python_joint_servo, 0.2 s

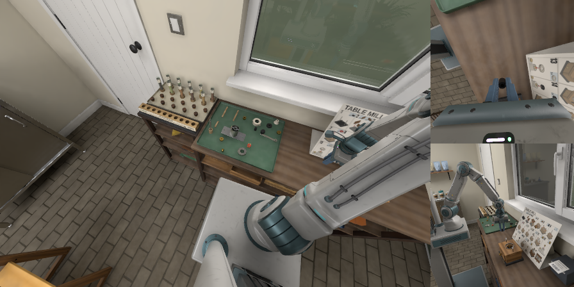R joints 33 30 2 118 -1 32 -107, 431 -230 120, -1 1 -100, 97 -23 -1, 15. Torso joints 540. Base. Camera -14 173 754, 47 18 -87, 35 -94 0
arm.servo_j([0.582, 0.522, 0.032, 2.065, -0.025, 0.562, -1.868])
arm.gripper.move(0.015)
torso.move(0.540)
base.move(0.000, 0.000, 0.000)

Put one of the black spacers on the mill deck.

arm.servo_j([0.699, 0.528, 0.027, 1.976, -0.019, 0.647, -1.952])
arm.gripper.move(0.000)
